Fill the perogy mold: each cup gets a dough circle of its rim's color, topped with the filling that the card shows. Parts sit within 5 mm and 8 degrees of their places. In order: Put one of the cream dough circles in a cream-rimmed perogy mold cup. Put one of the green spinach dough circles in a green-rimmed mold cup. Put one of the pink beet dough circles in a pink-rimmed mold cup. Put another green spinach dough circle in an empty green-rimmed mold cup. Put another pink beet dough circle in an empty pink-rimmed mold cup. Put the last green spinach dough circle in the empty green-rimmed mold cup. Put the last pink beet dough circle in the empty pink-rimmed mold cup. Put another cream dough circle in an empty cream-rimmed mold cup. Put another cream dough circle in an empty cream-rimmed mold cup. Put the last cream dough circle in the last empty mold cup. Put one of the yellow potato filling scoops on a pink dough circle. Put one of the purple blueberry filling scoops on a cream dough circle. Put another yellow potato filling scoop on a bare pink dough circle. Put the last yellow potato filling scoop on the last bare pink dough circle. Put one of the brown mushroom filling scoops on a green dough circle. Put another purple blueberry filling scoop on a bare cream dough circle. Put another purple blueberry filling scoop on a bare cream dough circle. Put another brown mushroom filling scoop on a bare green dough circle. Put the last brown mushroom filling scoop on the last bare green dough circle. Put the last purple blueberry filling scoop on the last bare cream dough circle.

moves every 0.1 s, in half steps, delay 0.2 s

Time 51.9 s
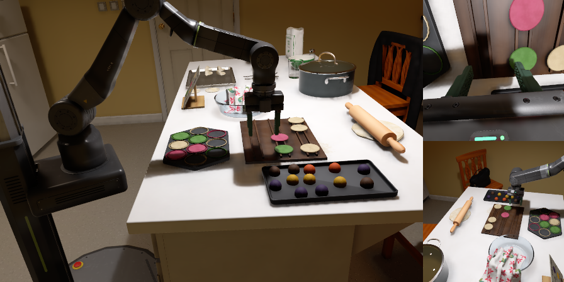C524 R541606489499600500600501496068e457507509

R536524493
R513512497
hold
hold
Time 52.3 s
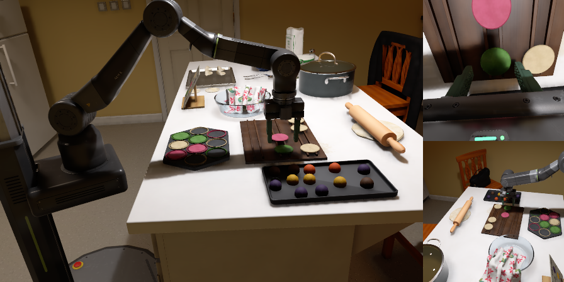C524 R548611487499600500600501496068e465516508

R498498501
hold
R498508501
R498524501
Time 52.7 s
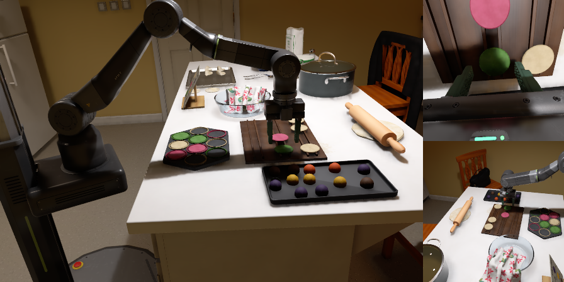C524 R548611487500600500600500496068e465516508

R498532501
R498530501
R497520500499500498497
R497508500499500498496
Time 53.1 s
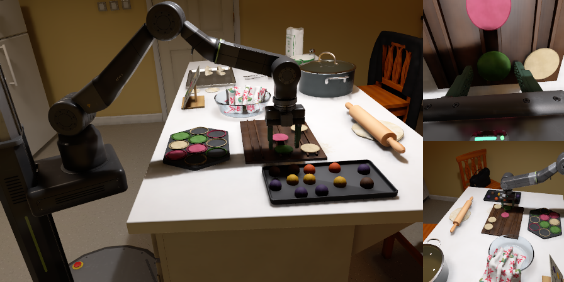C524 R548617487500600500600500496068e467519508

hold
R498498501500500500497
hold
R498500501500500500497
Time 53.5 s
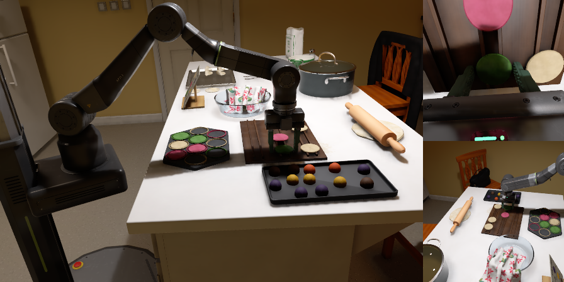C524 R548618487500600500600500496061e467519508

hold
R496498501500500500497
hold
hold
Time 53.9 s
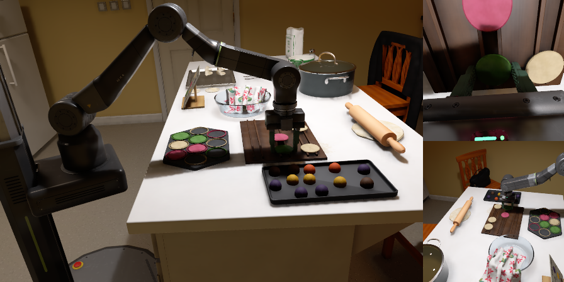C524 R548618487500600500600500496057e467519508

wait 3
R498496501
hold
hold
R496498501
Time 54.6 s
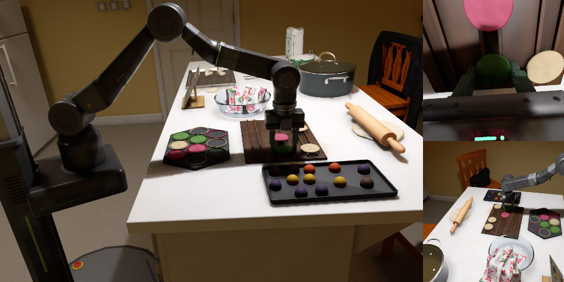C524 R548618487500600500600500496055e467519508

R496498501500500500497
R497498500500500500496
R498498501500500500509
hold
hold
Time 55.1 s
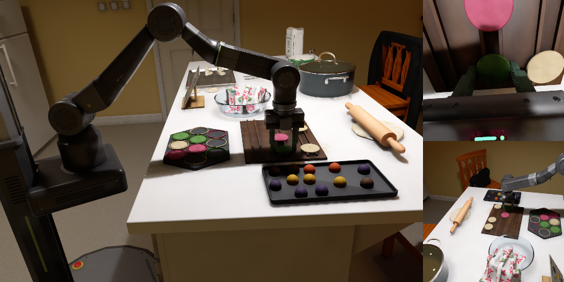C524 R548618487500600500600500496055e467519508

R497496500500500500497
hold
hold
R498498501500500497509
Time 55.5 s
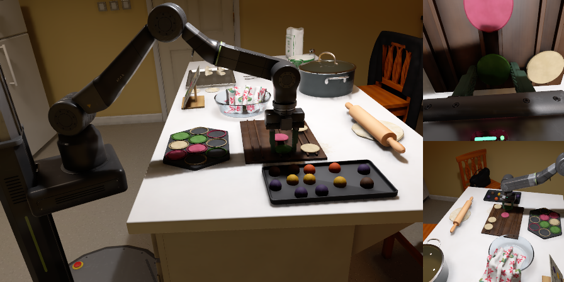C524 R548618487500600500600500496054e467519508

hold
R496498501500500500500
R498498501500500500497
R498498501500500500500
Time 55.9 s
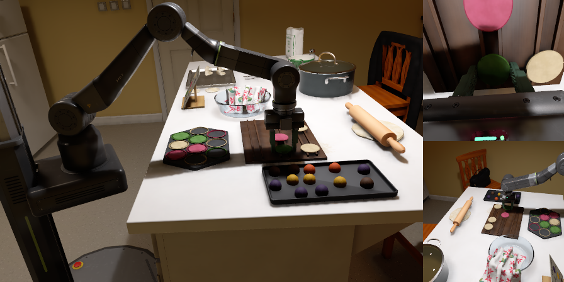C524 R548618487501600500600499496052e467519508

hold
hold
hold
R497498500500500500496
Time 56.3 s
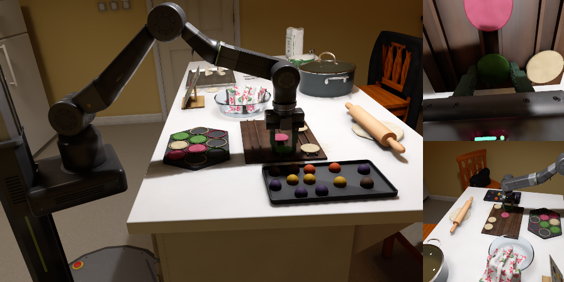C524 R548618487500600500600500496052e467519508

R497498500500500500509
R498498501500500500497
R498498501500500500496
R497498503500500500509
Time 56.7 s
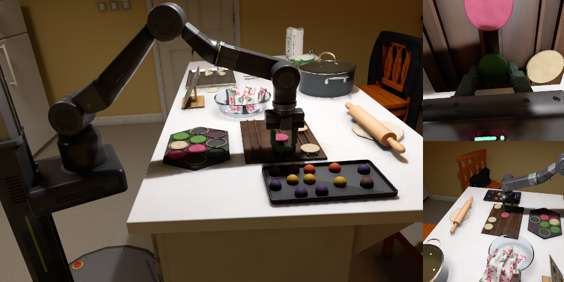C524 R548618487500600500600500496049e467519508

hold
R497498500500500500497
R497498500500500500520
hold
hold
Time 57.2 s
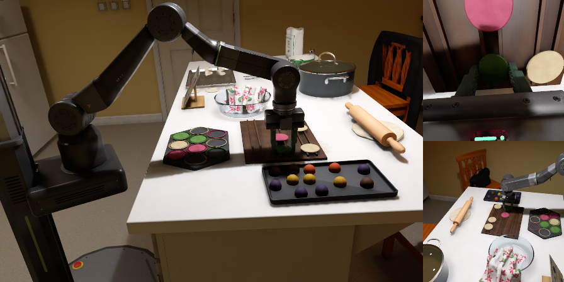C524 R548618487500600500600500496049e467519508

hold
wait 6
R498498501500500500497
hold
hold
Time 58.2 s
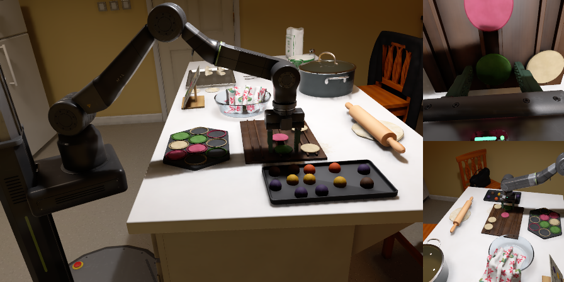C524 R548618487500600500600500496068e467519508

hold
R497498500499500498497
hold
R497498503500500500497
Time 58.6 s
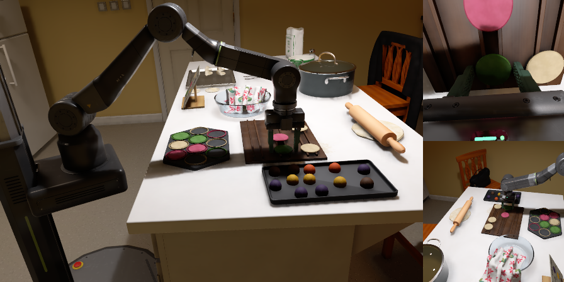C524 R548618487500600500600500496062e467519508

hold
R498498501500500500497
hold
hold
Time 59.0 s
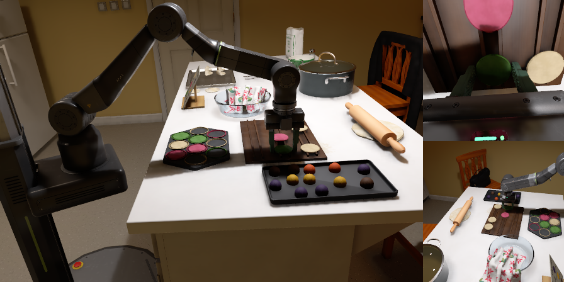C524 R548618487500600500600500496057e467519508

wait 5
R497496500500500500497
R497496500500500500496
R497498500500500500509
hold
hold
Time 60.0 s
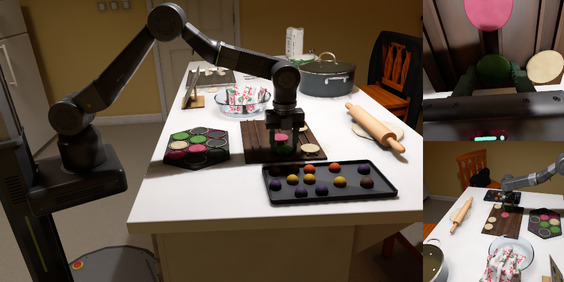C524 R548618487500600500600500496056e467519508

R497498503499500498497
hold
hold
hold
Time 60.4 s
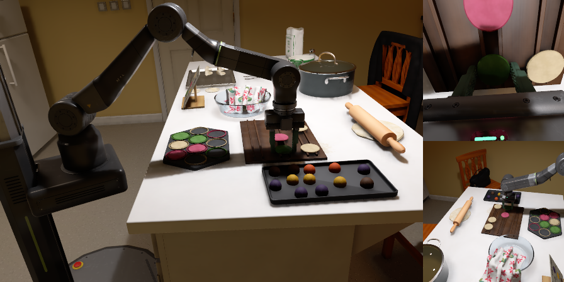C524 R548618487500600500600500496055e467519509

hold
R498496501500500500496
R498498501500500500509
R497498500500500500497
